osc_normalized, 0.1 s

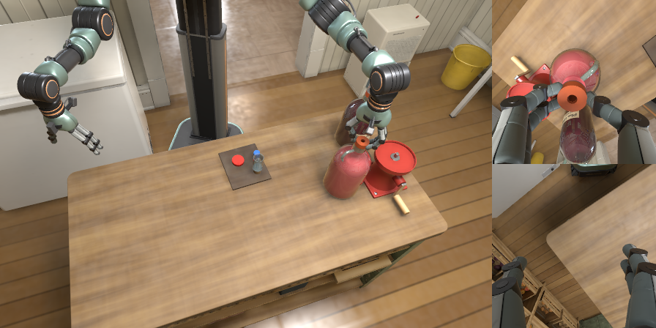R 612 -201 988, 0 0 -100, 0 100 0, 126, tips 0 -75 146, 12 74 147, -12 74 147. L 456 664 1060, 1 4 -100, -24 -97 -4, 28, tips 0 22 144, 12 -23 146, -12 -23 146. Base. Camera 1136 420 1824, -56 -8 -82, -20 98 4

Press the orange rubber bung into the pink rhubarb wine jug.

[0.002, 0.004, 0.000, 0.000, 0.000, 0.000, -1.00, 0.000, 0.000, 0.000, 0.000, 0.000, 0.000, 0.000, 0.000, 0.000, -0.003, -0.001, 0.037, 0.000, 0.000, 0.000, 0.79, 0.000, 0.000, 0.000, 0.000, 0.000, 0.000, 0.000, 0.000, 0.000, 0.000, 0.000, 0.000]
